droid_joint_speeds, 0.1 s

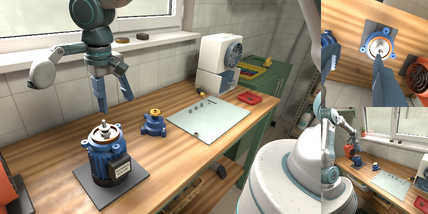R joints -54 29 94 0 56 31, 369 463 258, 1 1 -100, -39 92 0, 72. Torso joints 271. Base. Camera -127 487 539, 81 -31 -50, -35 -94 3

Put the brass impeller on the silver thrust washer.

[0.43, -0.06, 0.14, 0.00, -0.09, -0.43, 0.20, 0.000, 0.000, 0.000, 0.00]
